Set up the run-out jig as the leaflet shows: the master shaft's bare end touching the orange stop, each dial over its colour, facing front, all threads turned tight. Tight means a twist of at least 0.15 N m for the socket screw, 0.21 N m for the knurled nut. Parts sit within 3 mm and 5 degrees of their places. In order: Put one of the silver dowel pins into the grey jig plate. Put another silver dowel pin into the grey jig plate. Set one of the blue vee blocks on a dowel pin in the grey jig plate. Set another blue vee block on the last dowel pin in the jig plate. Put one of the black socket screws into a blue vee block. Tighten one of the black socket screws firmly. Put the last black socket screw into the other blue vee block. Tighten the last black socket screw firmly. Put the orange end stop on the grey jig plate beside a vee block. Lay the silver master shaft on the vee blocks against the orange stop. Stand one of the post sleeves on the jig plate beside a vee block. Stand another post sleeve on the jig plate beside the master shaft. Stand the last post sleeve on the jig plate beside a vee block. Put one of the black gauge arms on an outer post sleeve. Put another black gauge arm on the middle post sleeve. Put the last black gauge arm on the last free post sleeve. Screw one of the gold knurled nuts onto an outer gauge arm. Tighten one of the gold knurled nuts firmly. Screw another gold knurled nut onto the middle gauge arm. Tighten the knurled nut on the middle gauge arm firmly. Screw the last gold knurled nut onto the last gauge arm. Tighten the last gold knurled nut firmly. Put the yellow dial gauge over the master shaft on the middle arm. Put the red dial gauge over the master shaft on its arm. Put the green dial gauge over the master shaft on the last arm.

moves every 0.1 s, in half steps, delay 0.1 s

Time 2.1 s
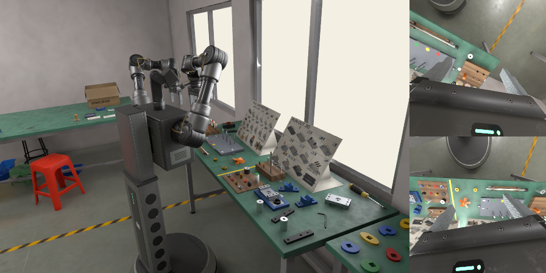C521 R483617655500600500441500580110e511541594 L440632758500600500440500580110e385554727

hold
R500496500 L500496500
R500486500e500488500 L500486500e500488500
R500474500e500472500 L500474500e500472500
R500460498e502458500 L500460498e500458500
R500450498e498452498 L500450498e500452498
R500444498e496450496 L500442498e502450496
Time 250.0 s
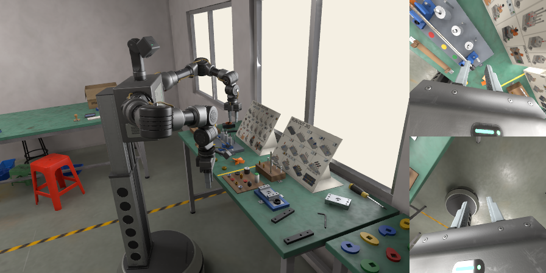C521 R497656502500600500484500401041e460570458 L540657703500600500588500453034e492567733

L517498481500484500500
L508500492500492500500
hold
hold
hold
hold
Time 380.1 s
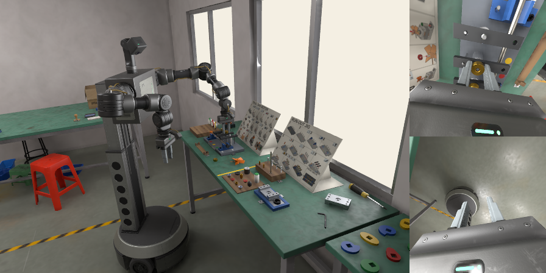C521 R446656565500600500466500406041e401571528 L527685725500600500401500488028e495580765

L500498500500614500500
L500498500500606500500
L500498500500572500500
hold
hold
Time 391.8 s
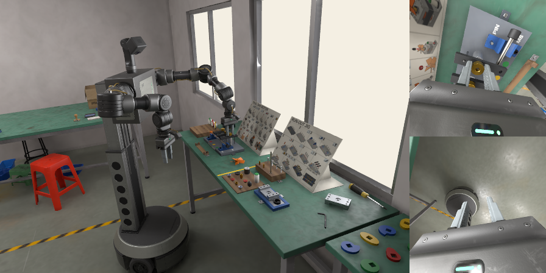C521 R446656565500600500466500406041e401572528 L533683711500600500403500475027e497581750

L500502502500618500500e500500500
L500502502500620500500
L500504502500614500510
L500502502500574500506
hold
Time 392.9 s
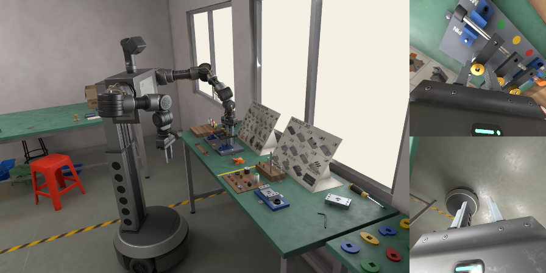C521 R446656565500600500466500406041e401572528 L533684711500600500430500572033e497579748

hold
L500500500500452500500
L500500500500404500500
L498500502500376500500
L500498502500374500500
L500500500500374500500
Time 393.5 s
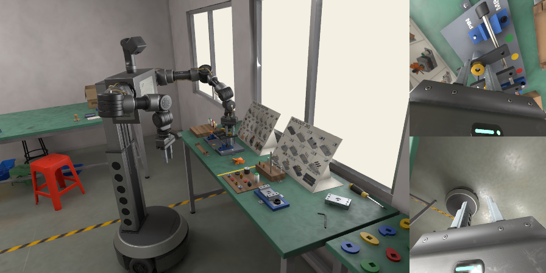C521 R446656565500600500466500406041e401572528 L533684711500600500401500515033e497584751

L500500500500376500500
L500500500500374500500
L500500500500372500500
L500500500500372500500e500522504
L500500500500374500500e502510500
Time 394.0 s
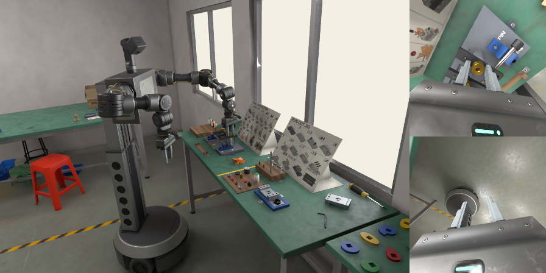C521 R446656565500600500466500406041e401572528 L533684711500600500441500419033e496591754

L500500500500374500500e500500500
L498500500500374500500e500494500
L500500500500374500500
L500500500500374500500e500504500
L500500502500374500500e502496498
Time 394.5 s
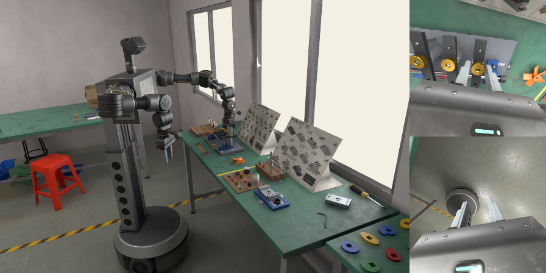C521 R446656565500600500466500406041e401572528 L533684711500600500546500411033e496592754

L500500500500374500500
L500500500500374500500e500498498
L498500500500376500500e502494496
L500498500500374500500e500496498
L500500500500374500500e500502498
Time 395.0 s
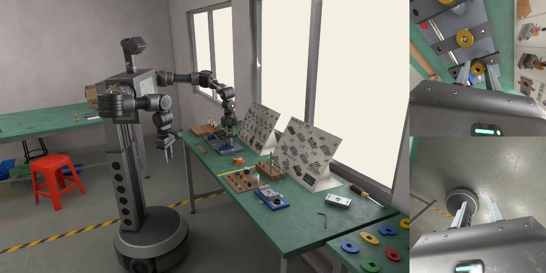C521 R446656565500600500466500406041e401572528 L533684711501600500600499500033e496591754

L500500502500372500500e500502500
L500500500500374500500e498500500
L500500500498374500500e502498500
L500500500498374500500
L498498500500374500500
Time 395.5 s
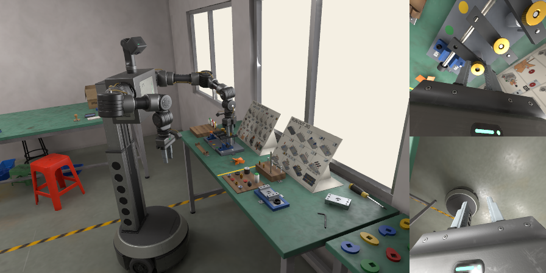C521 R446656565500600500466500406041e401572528 L533684711500600500546500589033e496591754

L498500502500382500467
L500500500500424500500e498510502
L500502502500466500500
L500498498
hold
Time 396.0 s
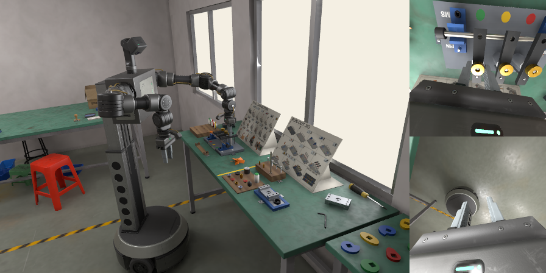C521 R446656565500600500466500406041e401572528 L533684711500600500479500598027e496595755

hold
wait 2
L500498500500544500500
L500498500500590500500
L500498500500614500500
L500498500500616500500e504470492
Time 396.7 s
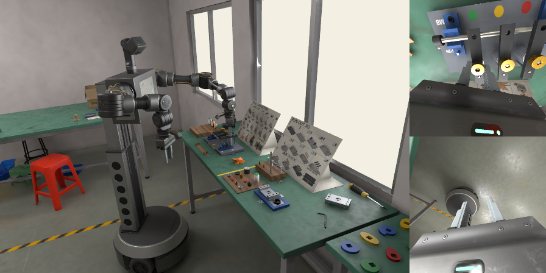C521 R446656565500600500466500406041e401572528 L533684711500600500518500598027e496592754

L500498500500614500500
L500498500500616500500
L500498500500616500500
L500498500500616500500
L500498500500614500500e501472488
